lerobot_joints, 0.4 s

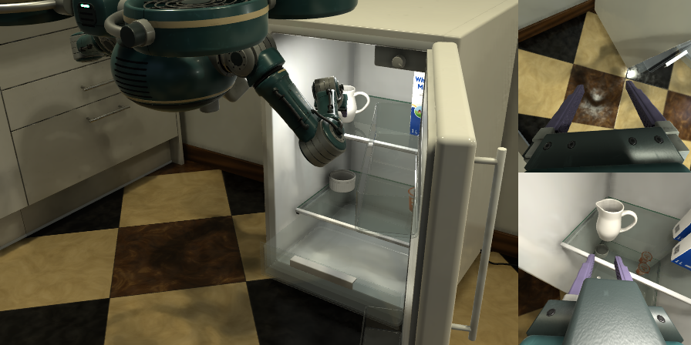R joints 2 42 -15 123 31 -52 14, 419 -179 587, 77 31 -56, 37 -93 0, 38. L joints 26 72 -34 86 -85 65 -23, 363 339 541, 28 -36 -89, -43 -87 21, 80. Torso joints 228. Camera -920 -927 1149, 71 55 -44, 59 -80 -4
{"right_j1.pos": 2.2, "right_j2.pos": 42.2, "right_j3.pos": -14.8, "right_j4.pos": 123.2, "right_j5.pos": 31.4, "right_j6.pos": -52.1, "right_j7.pos": 13.8, "right_grip.pos": 47, "left_j1.pos": 26.4, "left_j2.pos": 71.5, "left_j3.pos": -33.6, "left_j4.pos": 86.5, "left_j5.pos": -85.4, "left_j6.pos": 65.1, "left_j7.pos": -22.8, "left_grip.pos": 100, "t1.pos": 228.0}

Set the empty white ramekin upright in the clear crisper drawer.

{"right_j1.pos": 11.0, "right_j2.pos": 26.5, "right_j3.pos": -20.9, "right_j4.pos": 120.8, "right_j5.pos": 11.3, "right_j6.pos": -68.1, "right_j7.pos": 23.6, "right_grip.pos": 97, "left_j1.pos": 26.4, "left_j2.pos": 71.6, "left_j3.pos": -33.6, "left_j4.pos": 86.7, "left_j5.pos": -85.4, "left_j6.pos": 65.0, "left_j7.pos": -22.6, "left_grip.pos": 100, "t1.pos": 228.0}
